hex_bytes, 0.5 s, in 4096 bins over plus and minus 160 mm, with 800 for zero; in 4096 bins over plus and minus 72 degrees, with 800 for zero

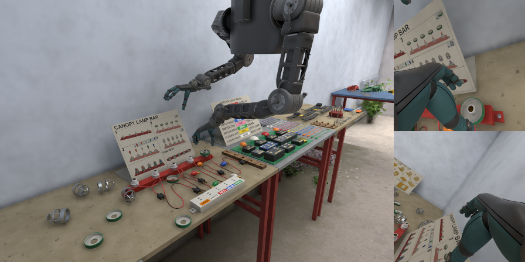R -119 262 1238, -46 82 -34, -65 -57 -49, 96, tips 15 -12 123, 21 106 124, 4 106 125, -13 107 122. L 31 483 1205, -1 100 6, 94 3 -33, 77, tips 15 -1 124, 24 -92 126, 6 -93 125, -10 -40 66. Base. Camera 588, -1 32 95, 100 2 0

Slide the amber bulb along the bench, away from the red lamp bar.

7FC80B8018008008000008008008008008008008008008008008008008097FB7CF80A8087DE34C800800800800800800800800800800800800800800800
